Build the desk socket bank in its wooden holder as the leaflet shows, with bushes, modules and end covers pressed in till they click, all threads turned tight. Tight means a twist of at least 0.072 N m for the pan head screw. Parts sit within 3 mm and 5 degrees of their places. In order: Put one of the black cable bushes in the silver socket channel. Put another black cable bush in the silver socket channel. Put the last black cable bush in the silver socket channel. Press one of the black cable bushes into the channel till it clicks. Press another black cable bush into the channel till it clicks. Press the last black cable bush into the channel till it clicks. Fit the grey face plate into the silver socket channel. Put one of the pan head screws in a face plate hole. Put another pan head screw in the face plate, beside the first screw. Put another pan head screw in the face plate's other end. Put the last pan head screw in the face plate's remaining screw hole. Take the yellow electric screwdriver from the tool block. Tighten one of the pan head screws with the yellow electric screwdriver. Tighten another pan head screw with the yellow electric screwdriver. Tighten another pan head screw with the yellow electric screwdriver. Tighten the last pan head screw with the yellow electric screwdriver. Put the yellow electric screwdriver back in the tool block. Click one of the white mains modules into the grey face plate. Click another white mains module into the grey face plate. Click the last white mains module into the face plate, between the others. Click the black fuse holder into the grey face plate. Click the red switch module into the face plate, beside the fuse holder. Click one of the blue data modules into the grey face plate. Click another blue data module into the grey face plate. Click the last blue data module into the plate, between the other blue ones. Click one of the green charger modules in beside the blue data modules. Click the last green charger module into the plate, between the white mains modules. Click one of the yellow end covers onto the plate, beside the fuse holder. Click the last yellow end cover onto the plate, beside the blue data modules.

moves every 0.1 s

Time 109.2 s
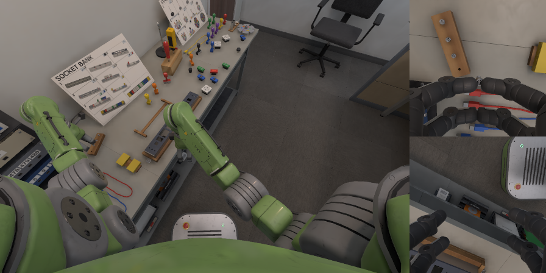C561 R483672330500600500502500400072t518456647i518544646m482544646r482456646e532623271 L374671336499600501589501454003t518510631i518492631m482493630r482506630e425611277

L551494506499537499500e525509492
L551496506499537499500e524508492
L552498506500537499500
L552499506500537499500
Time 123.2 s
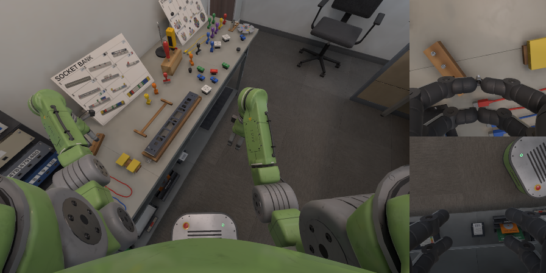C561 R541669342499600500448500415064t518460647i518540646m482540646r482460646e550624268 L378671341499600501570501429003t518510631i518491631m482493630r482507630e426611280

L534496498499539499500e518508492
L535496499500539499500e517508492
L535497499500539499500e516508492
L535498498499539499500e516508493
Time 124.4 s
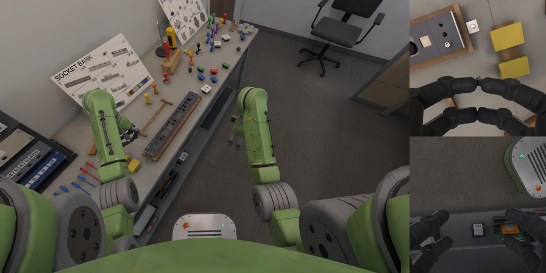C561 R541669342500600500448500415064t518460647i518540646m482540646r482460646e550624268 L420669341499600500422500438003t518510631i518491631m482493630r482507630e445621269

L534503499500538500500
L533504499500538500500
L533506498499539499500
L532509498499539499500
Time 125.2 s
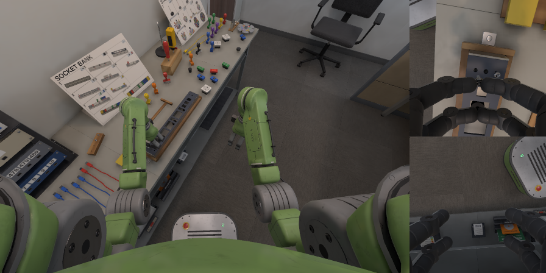C561 R541669343500600500448500415064t518460647i518540646m482540646r482460646e550624268 L444679341499600500409499541003t518510631i518491631m482493630r482507630e452628265

hold
L500500499501501500500
L500499499501500500500
hold
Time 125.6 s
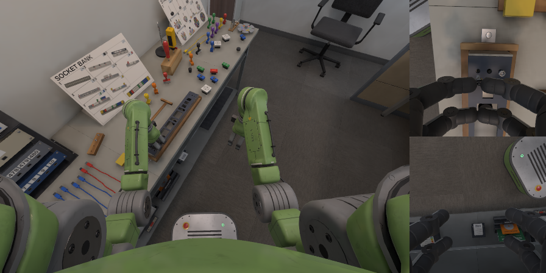C561 R541669342500600500448500415064t518460647i518540646m482540646r482460646e550624268 L445680340499600500412499547003t518510631i518491631m482493630r482507630e452629264

hold
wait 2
R499499499
L499499499
hold
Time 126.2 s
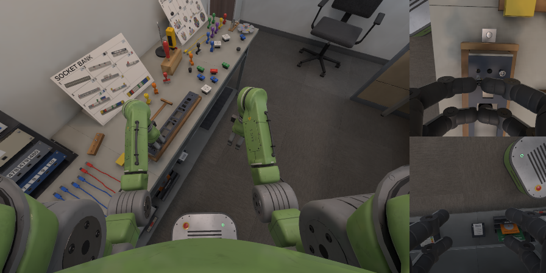C561 R541669342500600500448500415064t518460647i518540646m482540646r482460646e550624268 L445680340500600500412500547003t518510631i518491631m482493630r482507630e452629264

hold
hold
L501506499
L501512499t500497498i500503499
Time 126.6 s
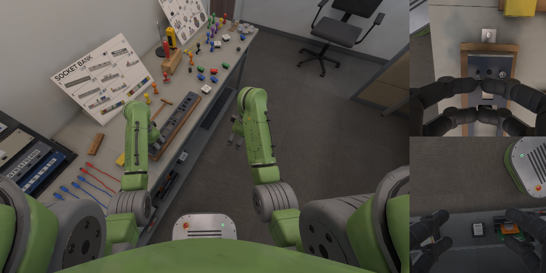C561 R541669343500600500448500415064t518460647i518540646m482540646r482460646e550624268 L445682340500600500412500547003t518510631i518491631m482493630r482507630e452629264

L501510499
hold
hold
hold
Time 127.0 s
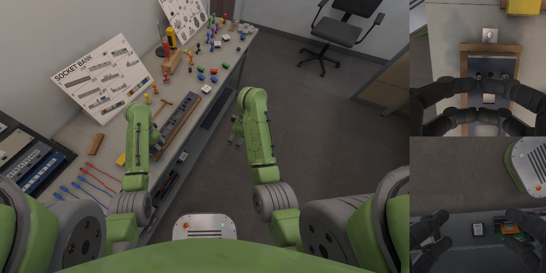C561 R541669342500600500448500415064t518460647i518540646m482540646r482460646e550624268 L445684340500600500412500547003t518510630i518491631m482493630r482507630e452630264

L501502499
L501504499
L501504499
L500503499
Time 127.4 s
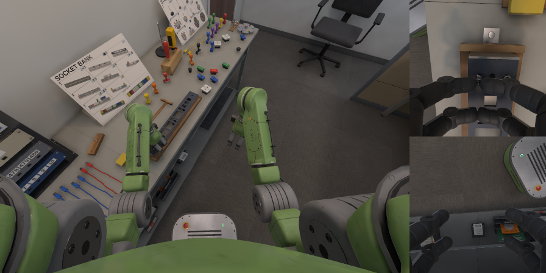C561 R541669342500600500448500415064t518460647i518540646m482540646r482460646e550624268 L445685340500600500412500547003t518510630i518491631m482493630r482507630e452631264

L500502499
L500502499
L500502499
L499502499
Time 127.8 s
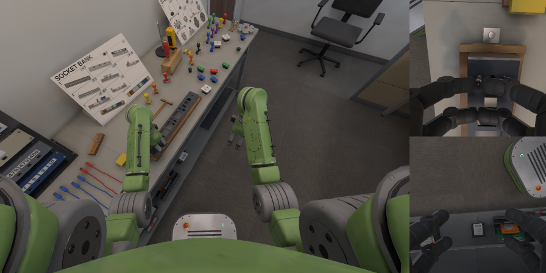C561 R541669343500600500448500415064t518460647i518540646m482540646r482460646e550624268 L445686340500600500412500547003t518510630i518491631m482493630r482507630e452631264

L499503500
L500504500
Li500504498
hold
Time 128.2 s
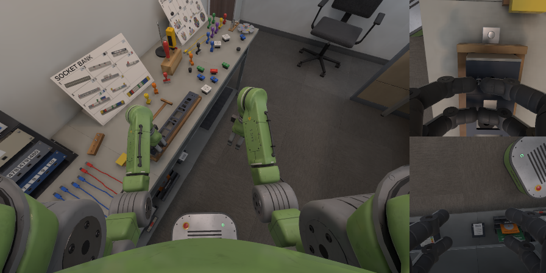C561 R541669342500600500448500415064t518460647i518540646m482540646r482460646e550624268 L445688341500600500412500547003t518510631i518491631m482493630r482507630e452631264

hold
Lt500499499i500502499m500501499r500499499
Lt500499500i500501500m500501500r500499500
Lt500501500i500499500m500499500r500501500
Lt500502500i500498500m500498500r500502500
Lt500503500i500497500m500497500r500503500
Lt500507500i500493500m500491500r500508500
Li500493499m500491500r500509500
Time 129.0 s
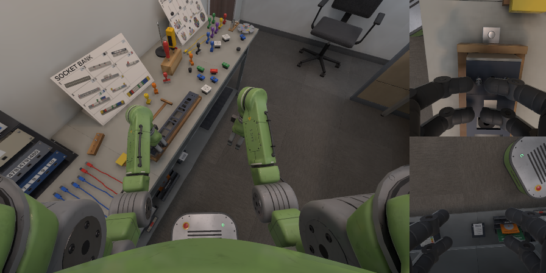C561 R541669342500600500448500415064t518460647i518540646m482540646r482460646e550624268 L445688341500600500412500547014t518515631i518486631m482487630r482512630e452631264

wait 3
Lm500499500
hold
hold
L500499499
hold
hold
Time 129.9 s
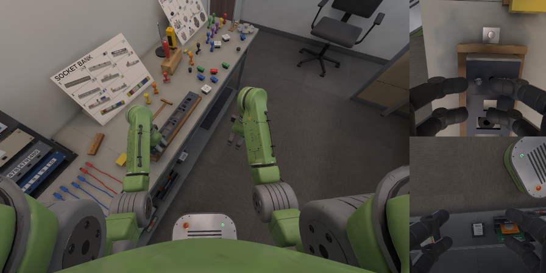C561 R541669342500600500448500415064t518460647i518540646m482540646r482460646e550624268 L445688341500600500412500547020t518518631i518482630m482482630r482517630e452631264

L500496499
L500491499
L500480499
Re500499501 L499468499e499494506
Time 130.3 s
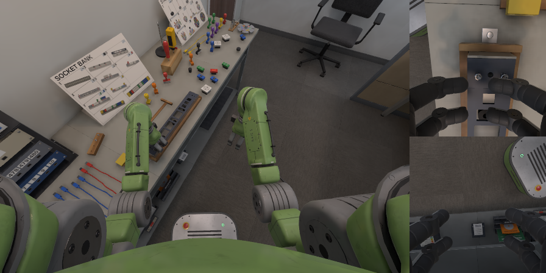C561 R541669342500600500448500415064t518460647i518540646m482540646r482460646e550624268 L445682340500600501412500547020t518518631i518482630m482482630r482517630e452630264

L493464500499492500500e497491508
L483470501499477500500
R500500499 L473480502500467500500
L468489503500463500500
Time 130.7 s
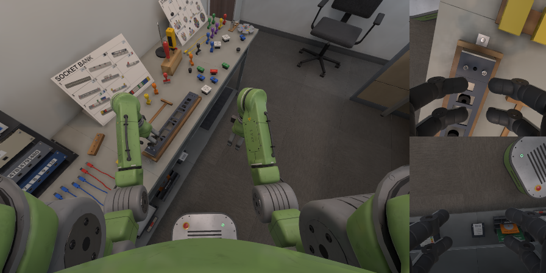C561 R541669342500600500448500415064t518460647i518540646m482540646r482460646e550624268 L437672341500600500401500515020t518518631i518482630m482482630r482517630e450627267

L466493503500462500500
L466495503500462500500
L466496502500463500500
L465495503500463500500
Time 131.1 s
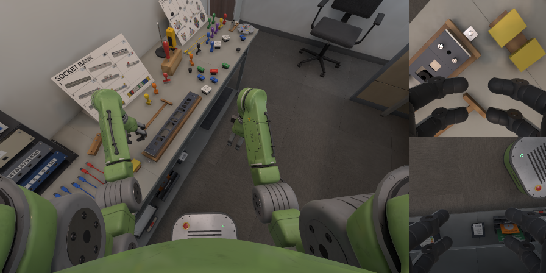C561 R541669342500600500448500415064t518460647i518540646m482540646r482460646e550624268 L422670343501600500408500461020t518518631i518482630m482482630r482517630e446623270

L465496503500463501500
L466497503500463501500
L466498502500463501500
L465498502501462501500
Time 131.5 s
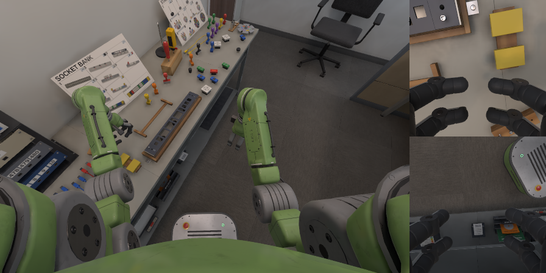C561 R541669342500600500448500415064t518460647i518540646m482540646r482460646e550624267 L408669344500600499441500419020t518518631i518482630m482482630r482517630e440619275

L466498503501463501500e484494511
L466499503500463501500e483494512
L466500503500463500500e483492512
L466501503501463501500e482491511
